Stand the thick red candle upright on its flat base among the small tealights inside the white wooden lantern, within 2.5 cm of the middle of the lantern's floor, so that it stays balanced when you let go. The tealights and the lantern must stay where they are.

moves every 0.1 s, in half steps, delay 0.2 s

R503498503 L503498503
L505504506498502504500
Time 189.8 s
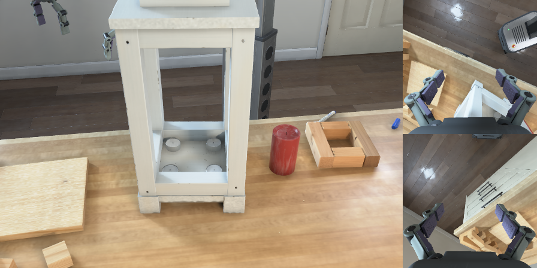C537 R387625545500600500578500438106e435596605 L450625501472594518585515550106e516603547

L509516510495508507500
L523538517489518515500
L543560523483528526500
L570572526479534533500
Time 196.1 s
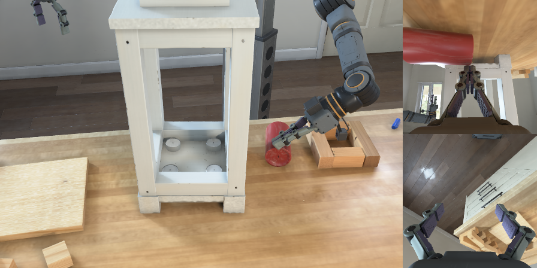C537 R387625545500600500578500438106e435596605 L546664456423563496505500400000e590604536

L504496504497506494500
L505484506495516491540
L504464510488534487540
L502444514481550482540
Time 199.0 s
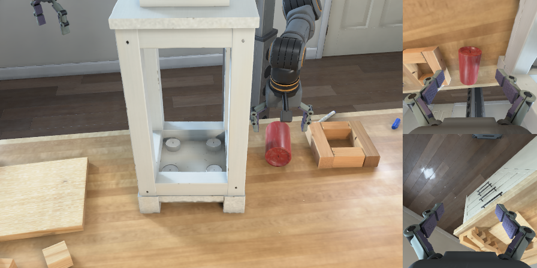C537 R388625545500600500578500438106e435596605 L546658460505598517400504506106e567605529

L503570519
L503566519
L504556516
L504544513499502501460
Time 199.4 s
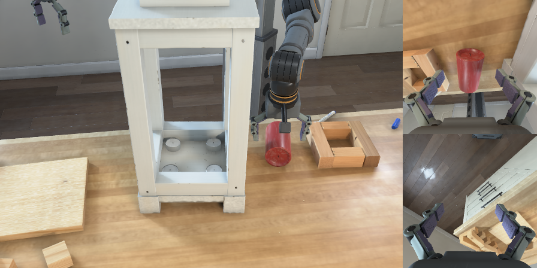C537 R388625545500600500578500438106e435596605 L547669462506598517400504507106e566608531

L501530510499502501460
L502518509500500500460
L501506507499500499460
L501500504499500499460
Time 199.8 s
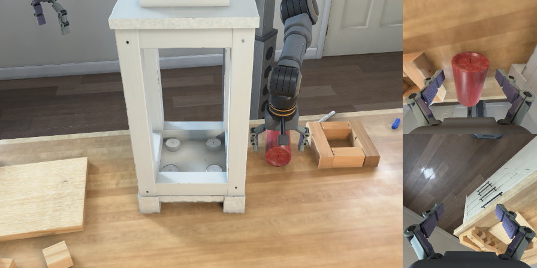C537 R388625545500600500578500438106e435596605 L547677464505598517400504508094e566609532

L501498504499500501460
L500496503499500501460
L500496503500500500490
L500498503500500500490
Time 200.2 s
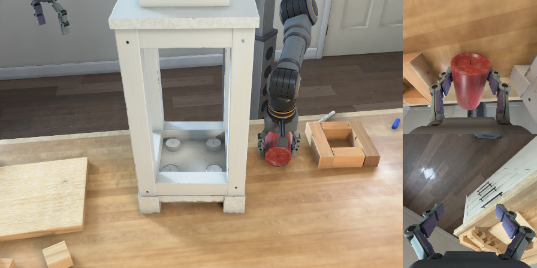C537 R388625545500600500578500438106e435596605 L547678464505598517400504508066e566609532

L500498503500500500490
L500498503500500500490
hold
hold
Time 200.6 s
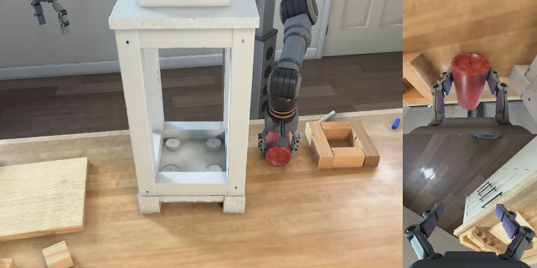C537 R388625545500600500578500438106e435596605 L547678464506598517400504508064e566609532

L500492503499500501500
L500484503497500503500
L500470503493502504500
L503456503490502504500
L505444509484502504500
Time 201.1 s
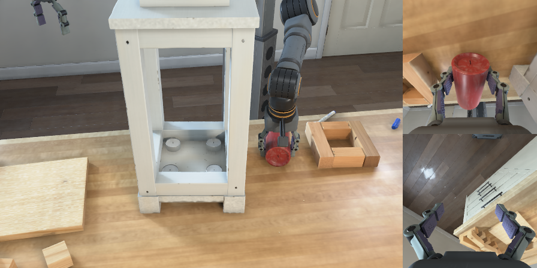C537 R387625545500600500578500438106e435596605 L547676463505599515400503508064e568610533

L511434515480502502500
L510434526475502499500
L508438536469502496500
L502450547465502494500
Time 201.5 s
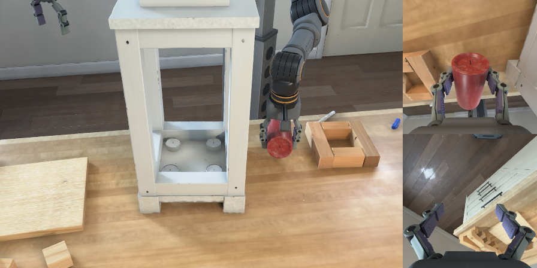C537 R388625545500600500578500438106e435596605 L548668464504600505400503509064e580612539

L494458559461504495500
L481468571458506498500
L469474582455508501500
L459478586455512504500
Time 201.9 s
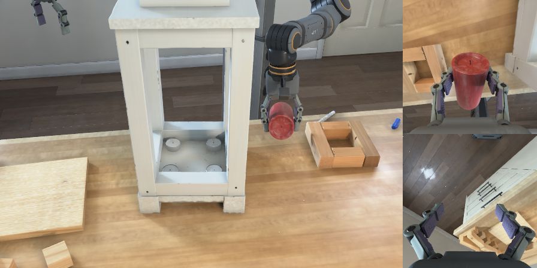C537 R388625545500600500578500438106e435596605 L548659474507597477401509509064e598611548

L452478584452514506500
L450474573453514511500
L449470560453512513500
L451464544453512516500
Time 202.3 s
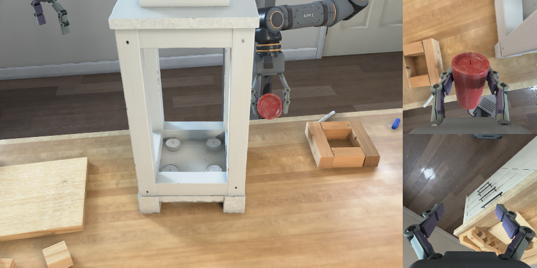C537 R388625545500600500578500438106e435596605 L541656487503588452401511513064e608611560

L450462535452510519500
L448462529454512521500
L444466524454512521500
L440466520454514521500
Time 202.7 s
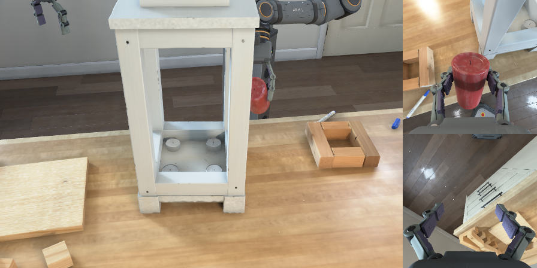C537 R388625545500600500578500438106e435596605 L532651494491570429402505518064e605621580

L433466515454516521500
L425462506452516519500
L418458499453516516500
L416456488455514514500
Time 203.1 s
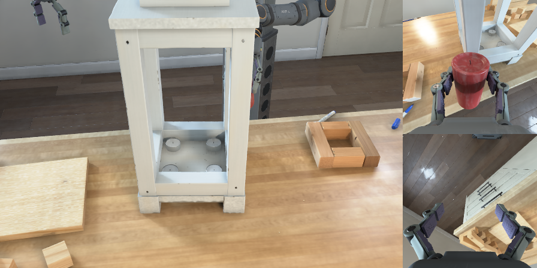C537 R387625545500600500578500438106e435596605 L521645496477545414403499526064e590628604

L422456479464514511500
L442466478474510507500
L464476481484506506500
L482486489
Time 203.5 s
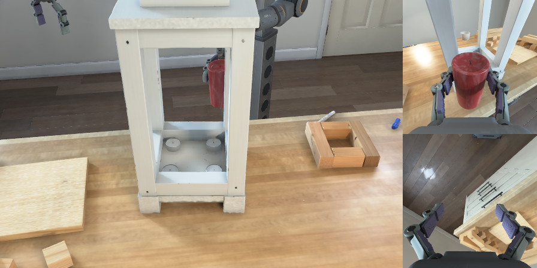C537 R387625545500600500578500438106e435596605 L506638493468520408406500533064e574632610

L493490495496502501500
hold
hold
hold
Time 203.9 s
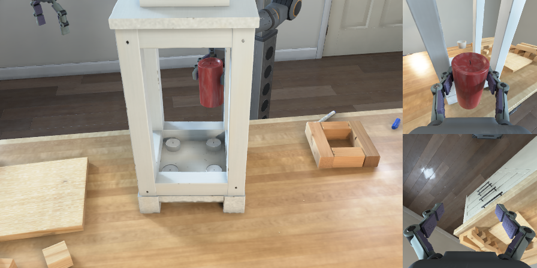C537 R387625545500600500578500438106e435596605 L503636491466515407406500535064e572632609

hold
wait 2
L503496500
hold
L503498500
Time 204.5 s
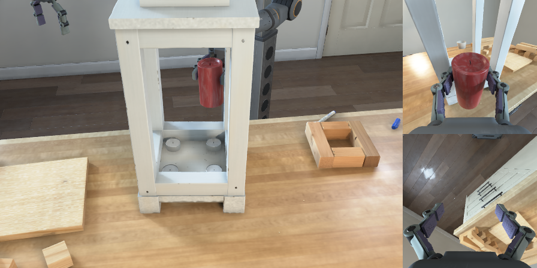C537 R387625545500600500578500438106e435596605 L503636491466515407406500535064e572632609

hold
hold
hold
L490496498499504501500
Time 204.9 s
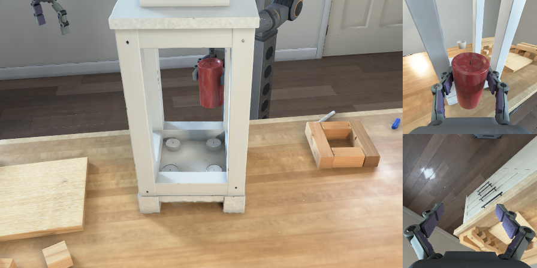C537 R387625545500600500578500438106e435596605 L503636491466515407406500535064e573632608

L475496490500508503500
L450494472500512503500
L436496453501514504500
L442496436503500506500
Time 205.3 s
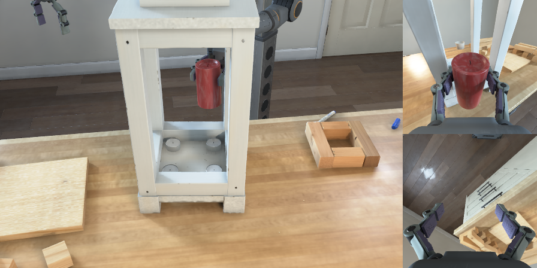C537 R387625545500600500578500438106e435596605 L499636488462514409408499538064e571633605

L458498427504484507500
L482498430503468506500
L497496435501460504500
L509496435501456501500
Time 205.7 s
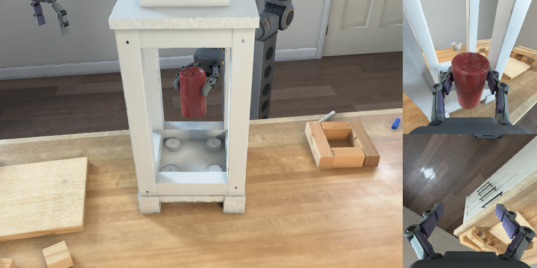C537 R387625545500600500578500438106e435596605 L491637474470514406405495530064e560636593

L510496425501458501500
L510500410500466500500
L507506401500476500500
L506518408
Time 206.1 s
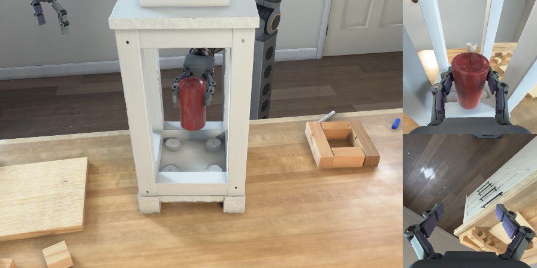C537 R387625545500600500578500438106e435596605 L492637462490514402401495509064e548634582

L503532427503494500500
L502542455504498502500
L504544478
L502540493503500500500
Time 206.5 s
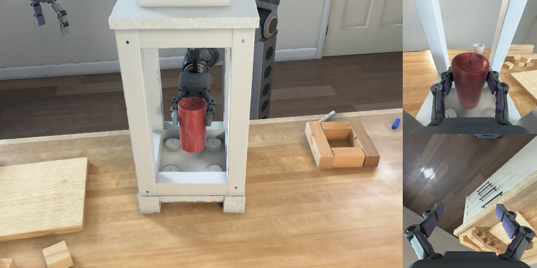C537 R387625545500600500578500438106e435596605 L492644447496516401400494503064e545631568

L501530499
L501522501
L503516503503500500500
L503508503
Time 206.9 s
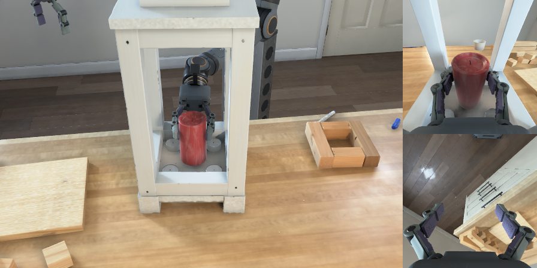C537 R387625545500600500578500438106e435596605 L492649446496517401400494503064e544630566

hold
hold
L501498504499500499520
hold
hold
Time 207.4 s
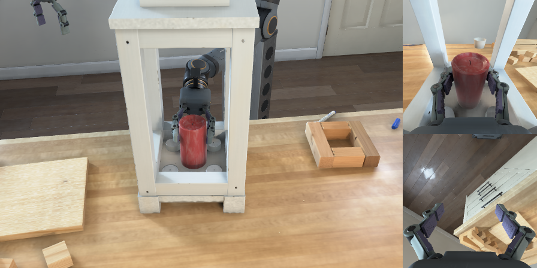C537 R387625545500600500578500438106e435596605 L492651446496518402400494503064e544630566

hold
hold
hold
L503496503
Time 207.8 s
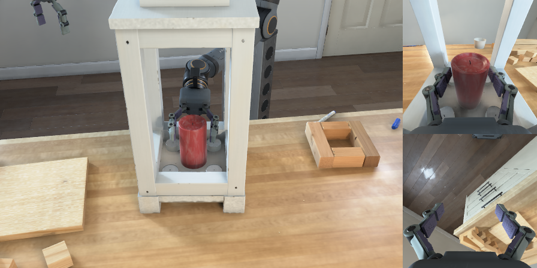C537 R387625545500600500578500438106e435596605 L492651446496517402400495503084e544630566

L504492513
L504486526
L502480547500502500500
L503472562500504500500
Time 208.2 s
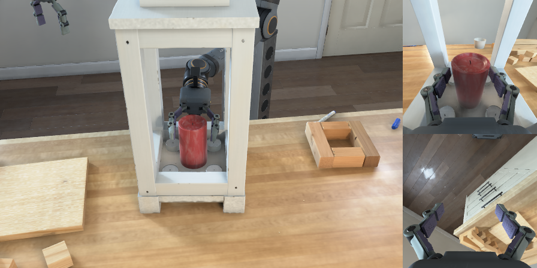C537 R387625545500600500578500438106e435596605 L492650448496517402400495503084e545631568

L502466577500508500500
L502462582499514501500
L499462585499524501500
R503498503 L499464585500532500500
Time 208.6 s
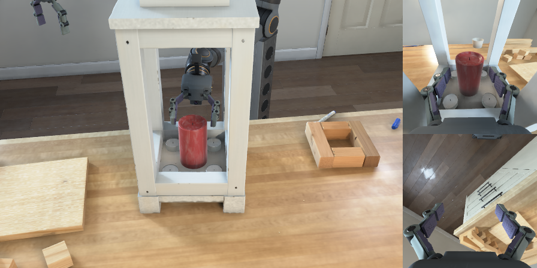C537 R387625545500600500578500438106e435596605 L492645460492518402400495508084e548634579

L498468581500538500500
L499470579499542501500
L506474581499542501500
L515476584497538500500
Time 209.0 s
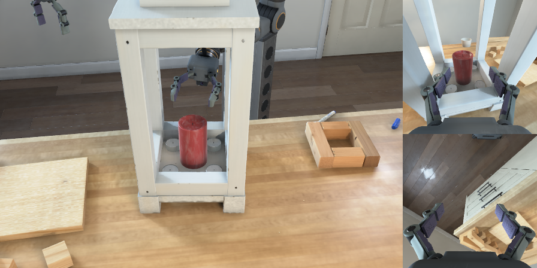C537 R387625545500600500578500438106e435596605 L492640474471519406404494528084e558636592

L529480582497530500500
L538484574499520501522
L537490553499512501500
L528494534
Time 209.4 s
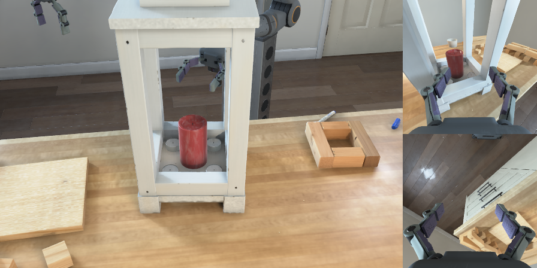C537 R387625545500600500578500438106e435596605 L496636489454518413411495546084e573634601

L516496515
hold
hold
hold
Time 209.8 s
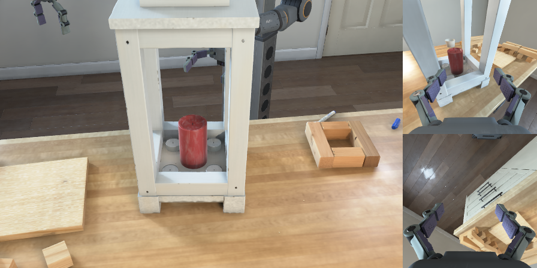C537 R387625545500600500578500438106e435596605 L499636493452517414412494548106e580632603

hold
hold
hold
hold
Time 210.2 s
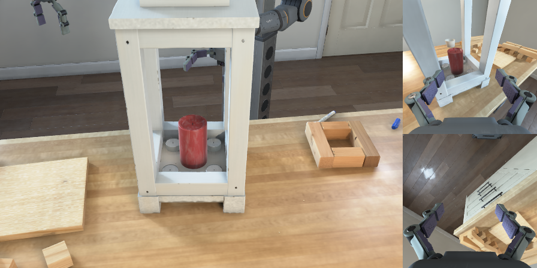C537 R387625545500600500578500438106e435596605 L499636493452517414412495548106e580632603

hold
hold
hold
hold
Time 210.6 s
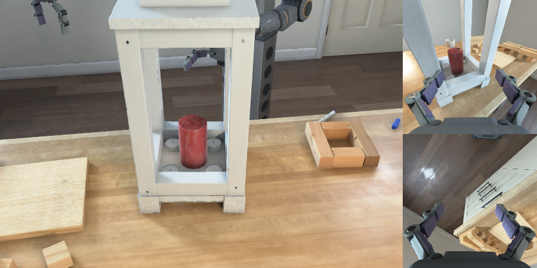C537 R387625545500600500578500438106e435596605 L499636493452517414412495548106e580632603

done
